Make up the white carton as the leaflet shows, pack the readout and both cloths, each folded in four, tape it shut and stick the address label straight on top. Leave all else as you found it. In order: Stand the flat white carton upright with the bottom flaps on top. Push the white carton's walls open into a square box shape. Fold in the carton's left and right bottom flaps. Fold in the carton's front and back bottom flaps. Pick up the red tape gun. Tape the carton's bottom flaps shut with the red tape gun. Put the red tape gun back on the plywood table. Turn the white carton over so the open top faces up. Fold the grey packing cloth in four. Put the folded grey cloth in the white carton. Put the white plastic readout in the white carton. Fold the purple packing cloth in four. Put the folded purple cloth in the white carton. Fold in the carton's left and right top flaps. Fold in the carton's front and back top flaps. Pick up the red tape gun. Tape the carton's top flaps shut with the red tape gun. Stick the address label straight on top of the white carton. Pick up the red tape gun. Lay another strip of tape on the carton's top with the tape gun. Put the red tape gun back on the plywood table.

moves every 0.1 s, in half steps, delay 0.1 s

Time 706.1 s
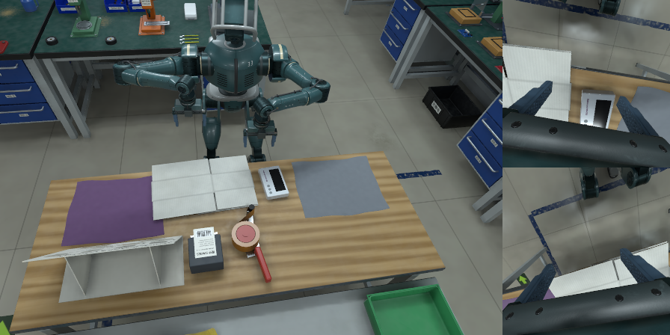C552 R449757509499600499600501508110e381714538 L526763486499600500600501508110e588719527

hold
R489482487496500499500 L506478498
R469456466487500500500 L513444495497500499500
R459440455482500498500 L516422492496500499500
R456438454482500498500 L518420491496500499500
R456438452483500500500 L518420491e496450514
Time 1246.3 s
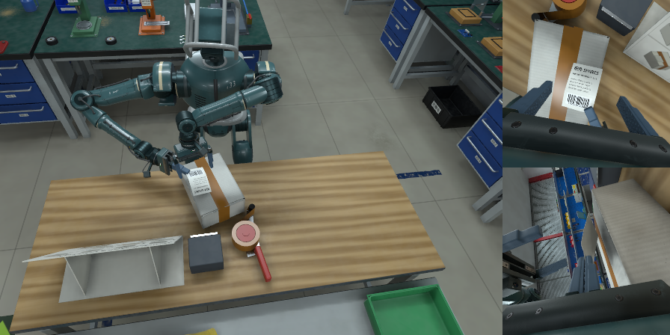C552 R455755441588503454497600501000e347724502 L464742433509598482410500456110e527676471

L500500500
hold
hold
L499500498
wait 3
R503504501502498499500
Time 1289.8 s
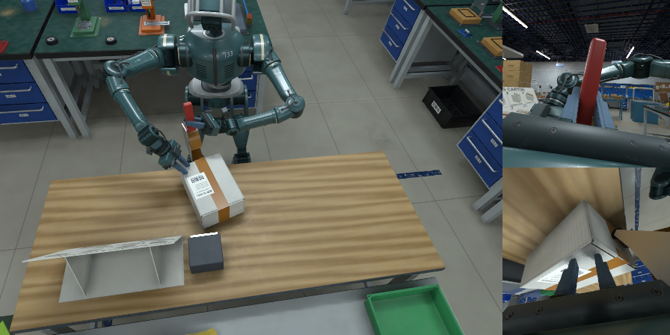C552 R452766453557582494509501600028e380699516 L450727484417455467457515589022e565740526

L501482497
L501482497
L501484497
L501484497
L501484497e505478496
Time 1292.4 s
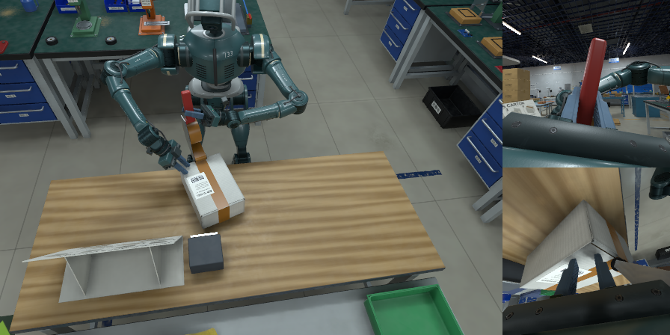C552 R452766453557582494509501600028e380699516 L450715484415456471457524587022e567733524

L500500500
L499504503497500499500
L498510505495500498500
L498514505492500496500
L497516503492500496500
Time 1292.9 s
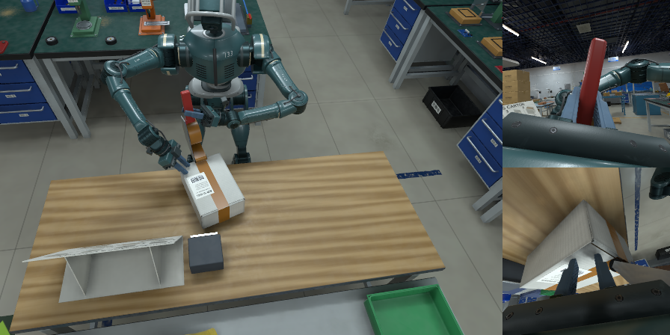C552 R452766453557582494509501600028e380699516 L449716485414456472458528586022e567733524

L496520508492500496500
L494524513492500494500
L492528513489500493500
L493530511489500493500
L495532510490500495500
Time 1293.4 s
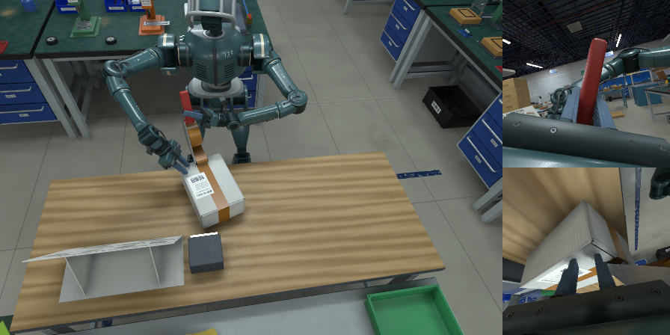C552 R452766453557582494509501600028e380699516 L447720489412459478460542581022e566732524

L495532510490500495500
L494532508490500495500
L494532508490500495500
L495532510492500494500
L495530510492500496500
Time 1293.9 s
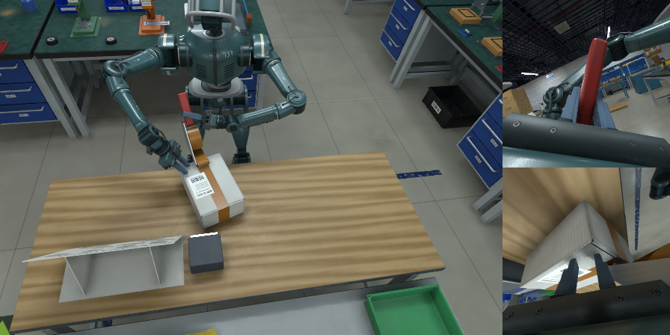C552 R452766453557582494510501600028e380699516 L445726493409463485464558573022e566732524

L498520505499500498500
L501512497504500501500
hold
hold
L500514500503500501500
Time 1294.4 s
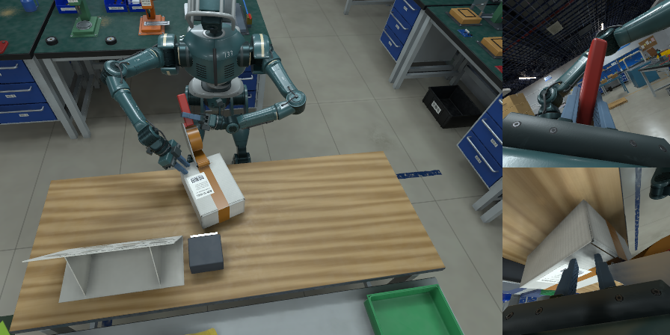C552 R452766453557582494510501600028e380699516 L444729495407465487466564569022e565733523

L498522505497500499500
L496526508495500498500
L496526508494500496500
L496526508494500496500
L496524508495500498500
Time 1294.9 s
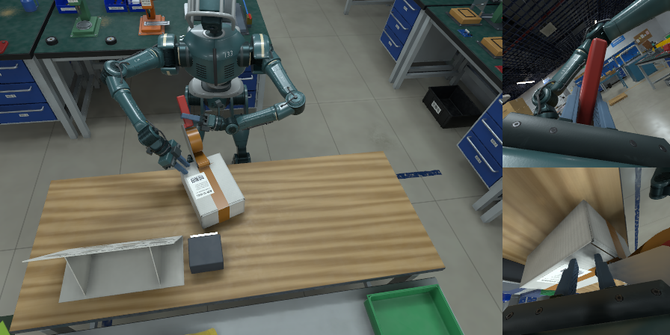C552 R452766453557582494509501600028e380699516 L443734497406469491470572562022e565733523

L496522508495500498500
L496524508495500498500
L496524506495500498500
L498524505495500498500e496506499
L498526505495500498500e496506499
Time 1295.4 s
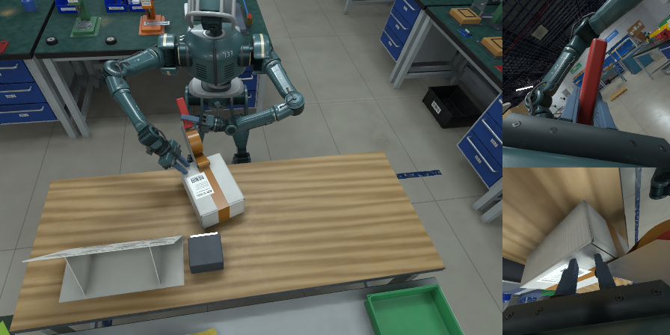C552 R452766453557582494509501600028e380699516 L442739500404473493474580554022e564734523

L498524505496500499500e496508499
L499516503500500500500
L501508497
hold
hold
L502494495508500506500
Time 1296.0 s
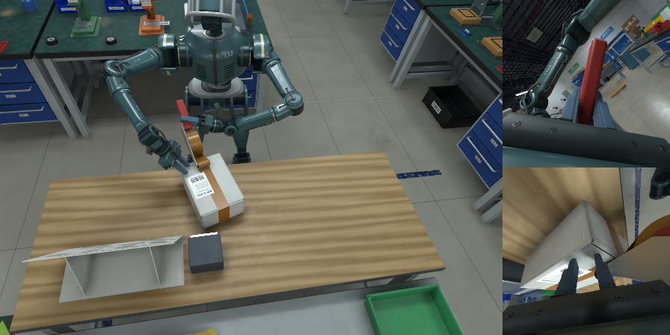C552 R452766453557582494509501600028e380699516 L441742502403475495476584549022e563734523

L502482495510500505500
L501474497510500505500
L500470500508500506500
L503462501509500507500
L503454503513500508500
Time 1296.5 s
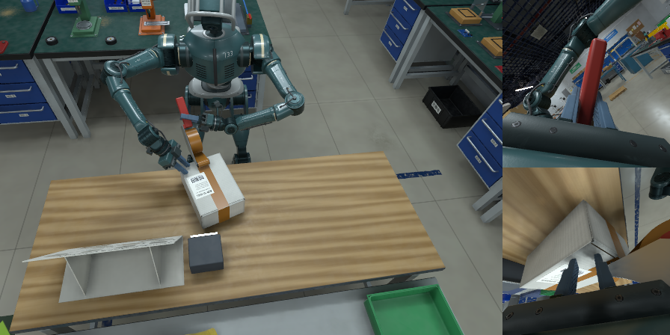C552 R452766453557582494509501600028e380699516 L441738501404472493473579555022e564734523

L501452504518500509500
L501452504518500509500
L503452503518500509500
L503456503516500509500
L501472504511500507500
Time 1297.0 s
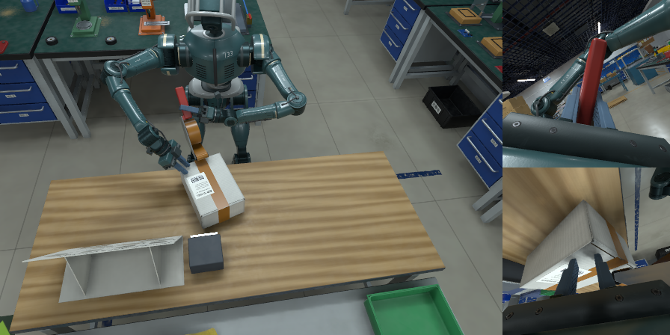C552 R452766453557582494509501600028e380699516 L442725502407466488467566568022e566735524

hold
hold
hold
R494500502 L511476496505500502500
R489488504500500500540 L525454493513500506500
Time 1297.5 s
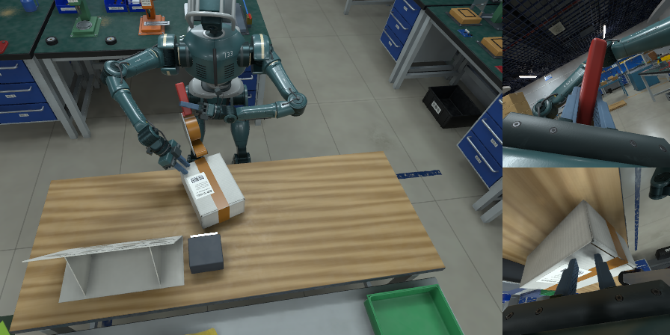C552 R452766453557582494509501600028e380699516 L442722503408464486465561571022e567736525

R484476503500500500540 L532444493516500509500e527486512
R485468505500500500540 L532444493518500509500e523486511
R480474516496496501540 L531446491518500509500e523486511
R476484528492492501532 L532446493516500509500e521486512
R474488535489490500500e454504531 L530446494516500509500e521484512
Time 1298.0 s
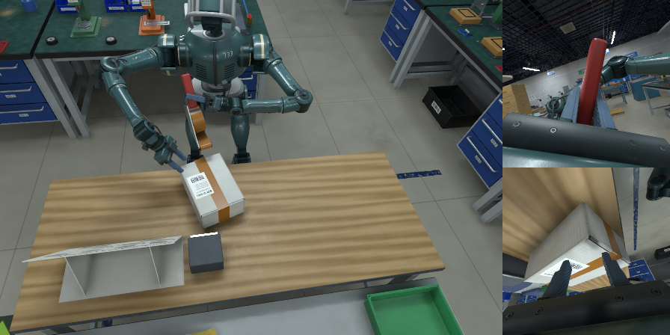C552 R447760455557582494508502600057e376696519 L451708501410460480462546580022e573733528

R474488535489490500500e454510533 L528452488517498507500e517480511
R474488535490492501500 L512476475513498495500e507476502
R475486532490492501500 L496504457509498484500e498474494
R473488533492490501500 L490516446509498478500e497472492
R471488533491490499500 L493516445511496477500
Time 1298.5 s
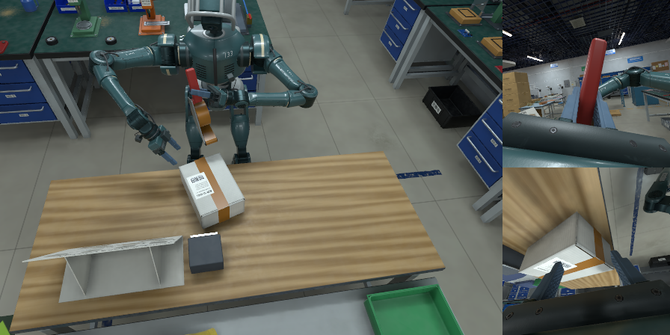C552 R440757465557581490500512599080e364696528 L455700495410465473461535585022e576727529

R474488535489490500500e461514539 L501514442514494478500
R475488536490490501500e464522536 L507514440514492478500
R474488535492490501500 L510514437514490478500
R474488535489490500500 L514514438516488479500
R474486535489492500500 L519514438518486479500
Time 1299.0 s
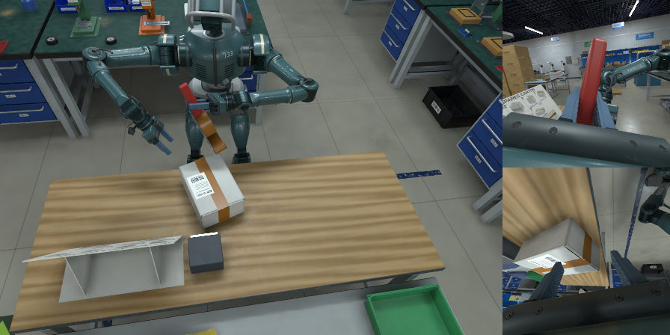C552 R432754474558581488491521597080e354699539 L456704479407488465463532587022e575717528

R474486535490492501500 L522512437519484481500
R473488533490490501500 L528512435519482483500
R473488533490490501500 L531514436519480483500
R476488534491490499500 L536514439520480484500
R476488534491492499500 L539514442521478486500
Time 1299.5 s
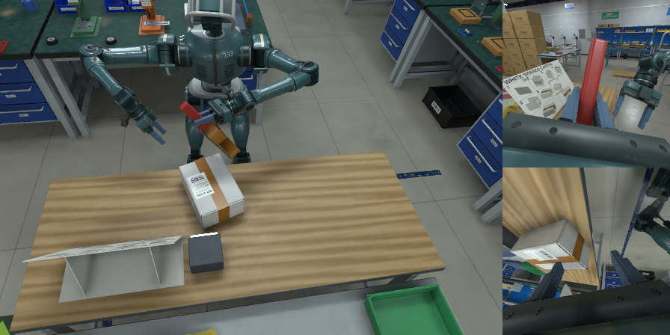C552 R425750483559580484482532593080e346704551 L462708461413511451454523586022e572697529

R486492520494494500500 L543516440523476486500
R496498506 L546516444523476488500
L550522444526474489500
L550524450524474489500
L542516462518478491500
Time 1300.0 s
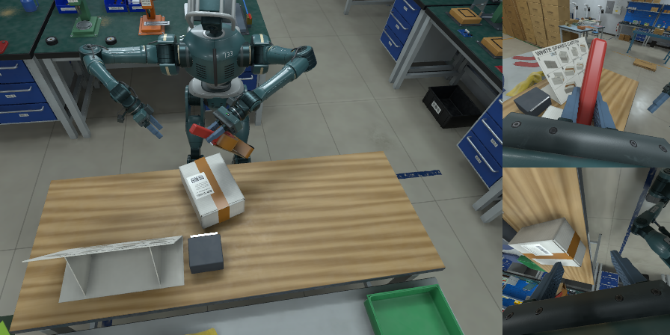C552 R421749488560579483478536591080e343707557 L474713445428532438438511578022e566682532

L533514474515482495500
L531514479515484495500
L529514479513484495500
L529514481513484495500
L529514481514484497500
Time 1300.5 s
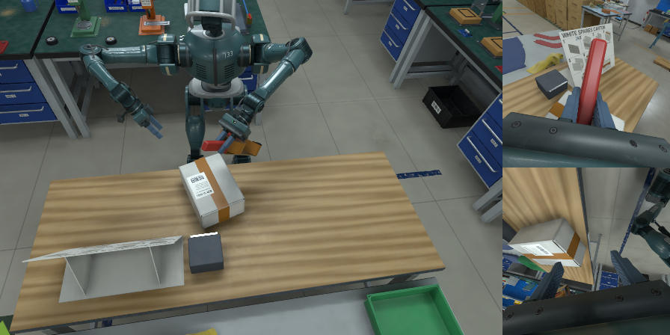C552 R421749488560579484478536591080e343707557 L484718437442544432425504566022e559675533

L532516482516484497500
L530516483515484495500
L531516485513484495500
L531516487514484497500
L533518486516484497500e492504494
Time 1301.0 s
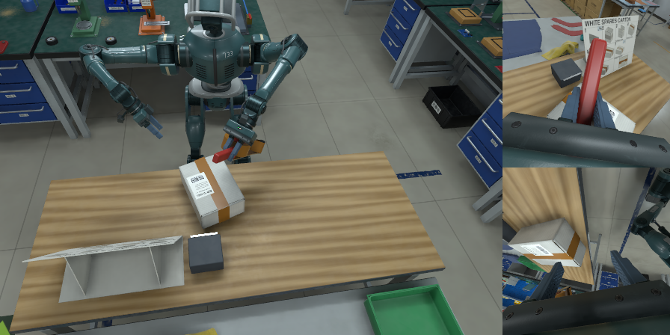C552 R421749488560579484478536591080e343707557 L493722432454554430416498554022e554673533

L531518487516482497500e495508491
L532520489516482497500e495508491
L533520491514482497500e495508493
L533520493514482497500e497510492
L533520493514482497500e499512490
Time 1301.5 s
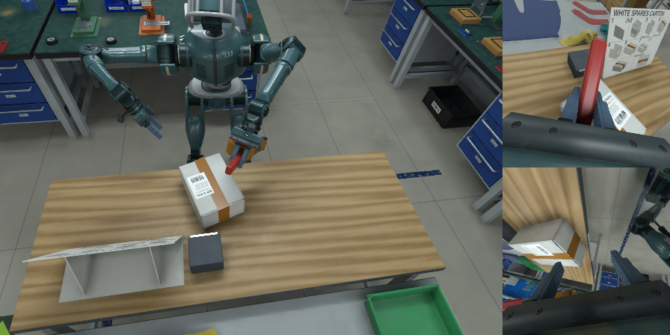C552 R421749488560579484478536591080e343707557 L502728428467564431408494539022e553674531

L532518493514482497500e499512490
L532520495514482497500e501514491
L533520497514482497500e503516490
L533522497515480499500e503518490
L534520499515480499500e503518490
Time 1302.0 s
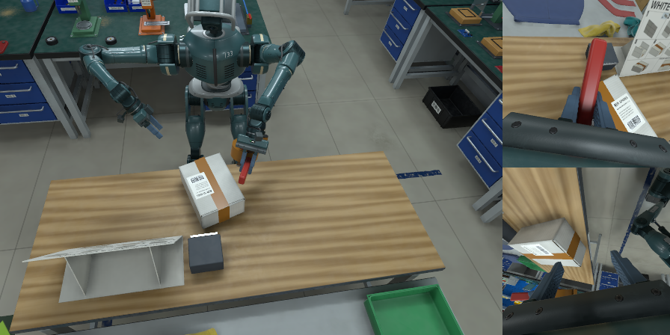C552 R421749488560579484478536591080e343707557 L511734426480573434403493522022e553678528

L532522501514480497500e503518490
L532520501514482497500e503518490
L532522501514480497500e501520491
L531520504514480497500e504522492
L532520506514480497500e504522492
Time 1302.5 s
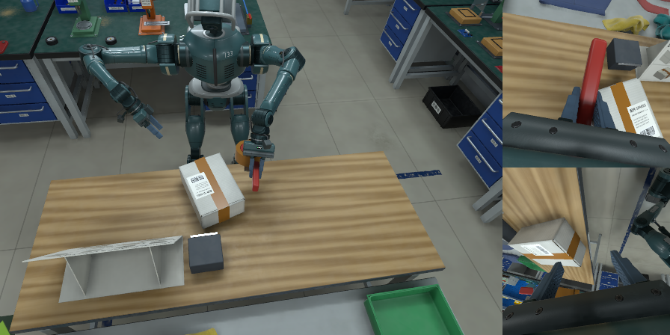C552 R421749488560579484478536591080e343707557 L520740425493580441400493502022e553683526

L532518506514480497500e502520493
L532518506512480498500e501520491
L530518508512480498500e504522492
L531518510512480498500e504522492
L531518510512478498500e500520494
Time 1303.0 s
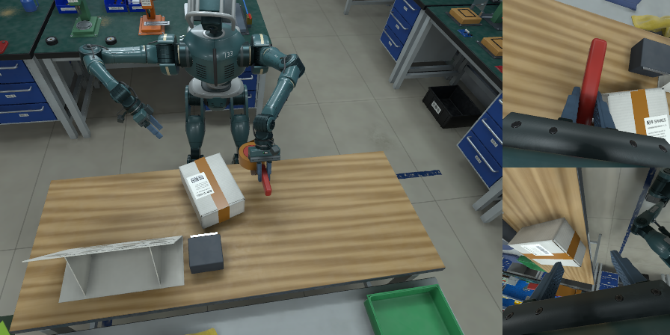C552 R421749488560579484478536591080e343707557 L529746427506586450402497482022e554689523

L529516509512480498500e498520494
L515510507508488499500e501516496
L504500505e502504499
hold
hold
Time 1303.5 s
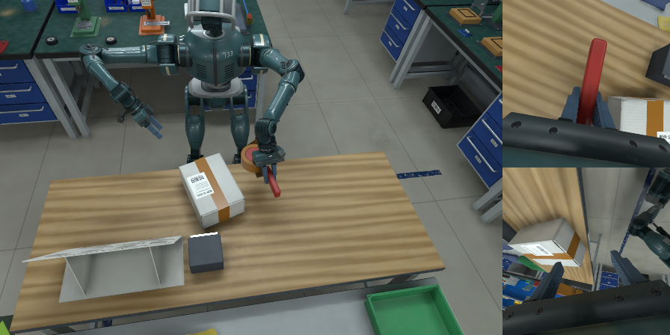C552 R421749488560579484478536591080e343707557 L535750429515589457405500469022e554693522

B501500500
B508500500
B520500500
B533500500
B545500500
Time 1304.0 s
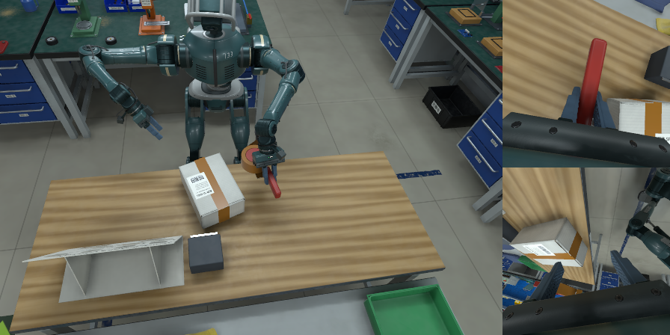C552 R422748484560579483478536591080e343707553 L535749425514589456405500469022e555692518

B554500500
B559500500
B560500500
B558500500
B553500500
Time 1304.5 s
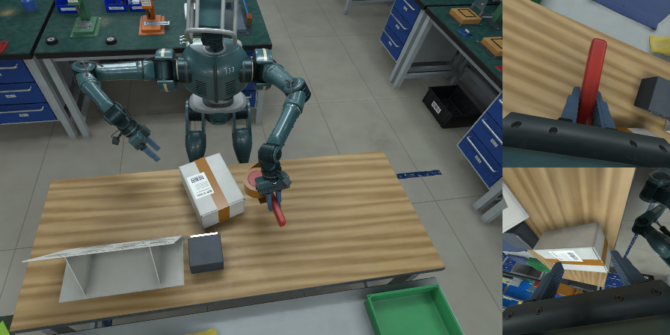C552 R424749454560579484478536591080e346707524 L538750395514589457405500469022e557693489

B544500500
B533500500
B520500500
hold
hold
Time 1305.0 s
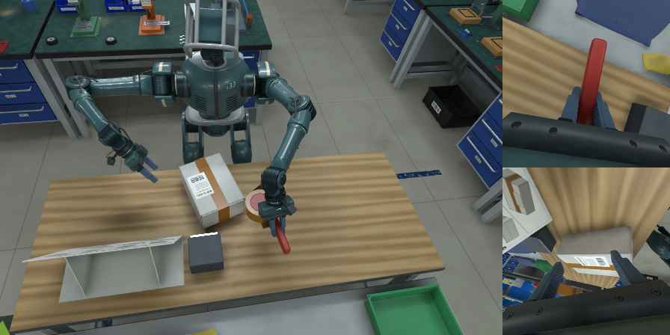C552 R426749432560579484478535591080e348707502 L539750373514589457405500469022e559693467

hold
hold
hold
hold
hold
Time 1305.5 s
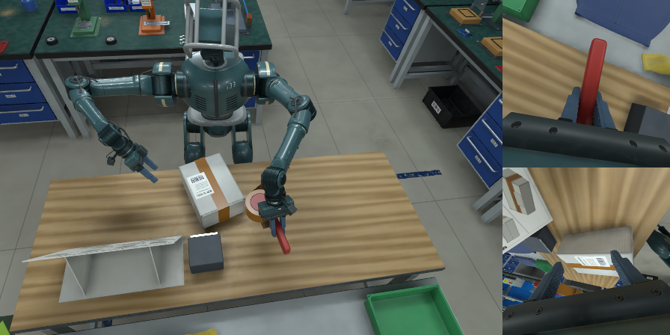C552 R426749433560579484478536591080e347707502 L539750374514589457405500469022e559692467

L493526492
L486556484
L481570481
L481564483
L481564483
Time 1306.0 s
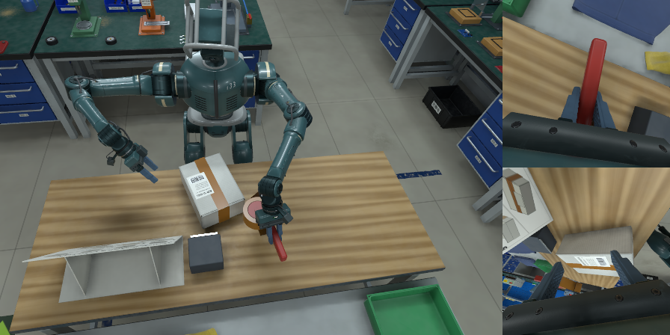C552 R426749433560579484478536591080e347707502 L537760370515589457405500469022e555699463

L483562483
L482564485
L482562485
L484546491
L489532498
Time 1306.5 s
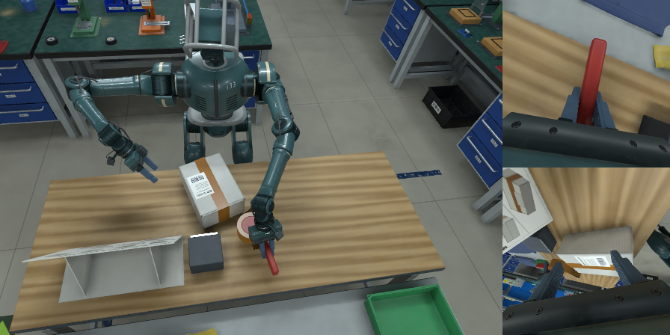C552 R426749433560579483478536591080e347707502 L532779365515589457405500469022e545714459

L491526503
L491526503
L490526501
L490526501
L492520503
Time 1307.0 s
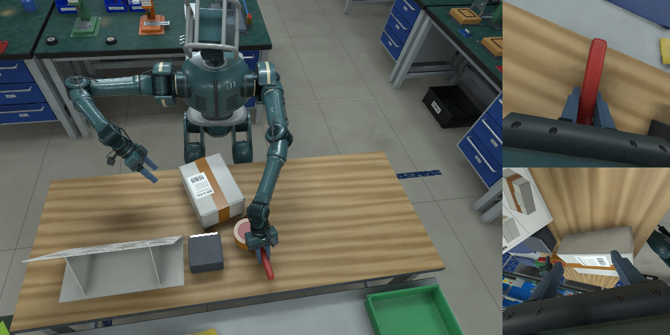C552 R426749433560579484478536591080e347707502 L529788364515589457405500469022e541720459

L496510501
L497508503
L495508504
hold
hold
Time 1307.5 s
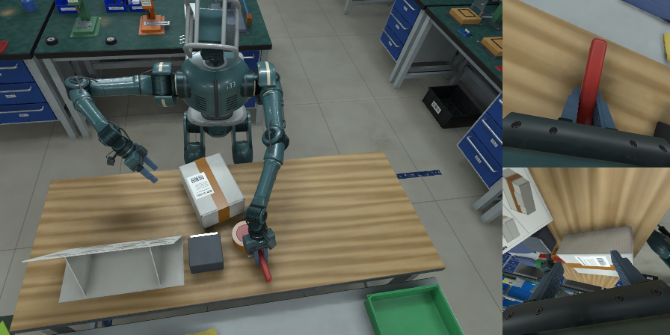C552 R426749433560579484478536591080e347707502 L528792364515589457405500469022e538724459

L501498502
hold
hold
hold
L499502503500500500533
hold
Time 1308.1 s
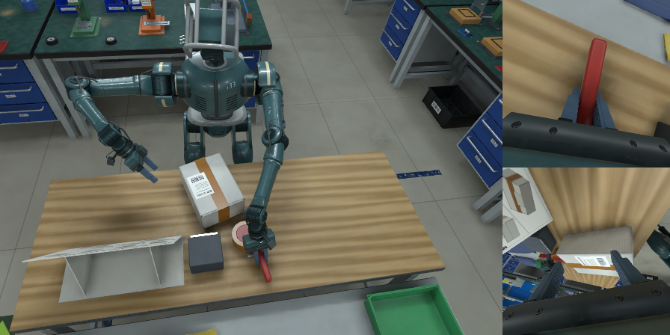C552 R426749433560579484478536591080e347707502 L528792364514589457405500469022e538724459

hold
hold
hold
hold
hold
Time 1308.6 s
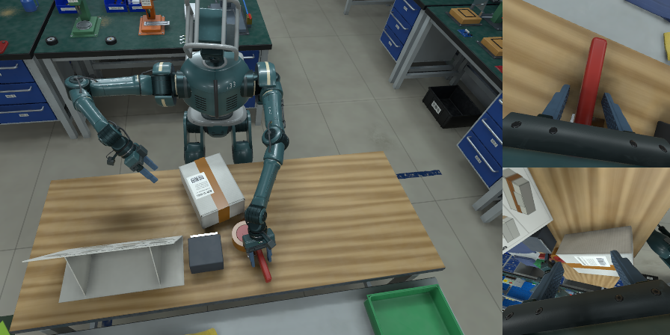C552 R426749433560579484478536591080e347707502 L528793365514589457405500469055e538724459

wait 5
L500496500
L499480503
L499460509
L498450511
L498452511
L496452512
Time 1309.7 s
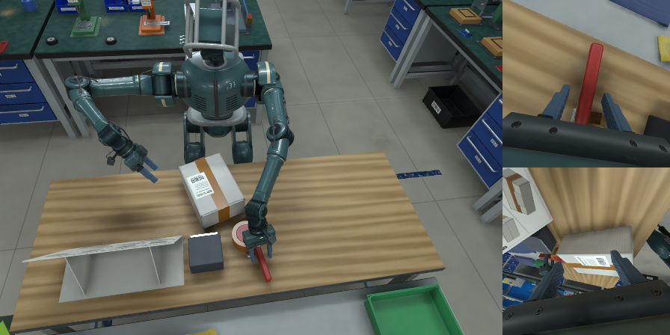C552 R426749433560579483478536591080e347707502 L528785366514589457405500469055e543717459

L495450515500500500525
L481446526503500501500
L468442537505498502500
L462440543507498502500e505440513
L461438546507500502500
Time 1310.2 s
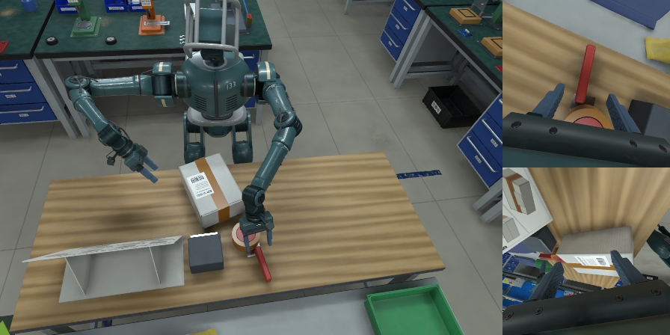C552 R426749433560579484478536591080e347707502 L523771372514590458405500468076e548704461

L461438546507500502500
L462440543508498504500
L460438544508498504500
L461438546507498502500
L463440545507498502500
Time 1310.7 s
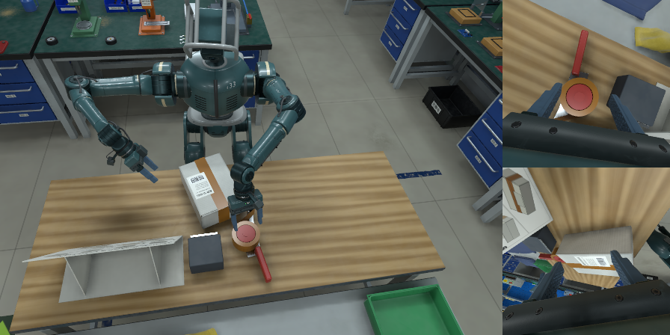C552 R426749433560579484478536591080e347707502 L512753385512592464406500467080e548689465

L463444540507500502500
L479466524
L492490507
hold
hold
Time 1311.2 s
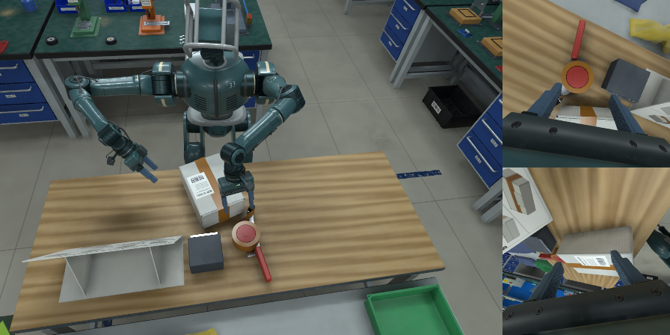C552 R426749433560579484478536591080e347707502 L505742393512594468406500467080e547682468

B499500500
B492500500
B480500500
B467500500
B455500500
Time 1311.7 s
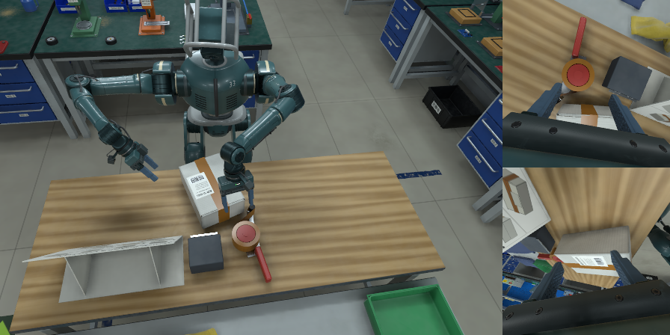C552 R426749436560579484478535591080e347707506 L505743396511594468406500467080e547683472

B446500500
B441500500
B439500500
B441500500
B448500500
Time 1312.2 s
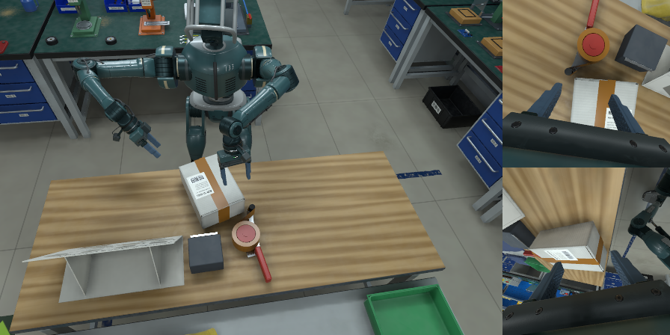C552 R423749466560579484478536591080e345707535 L503742426511594468406500467080e544683501

B457500499
L501502497 B468500499
B481500500
hold
hold
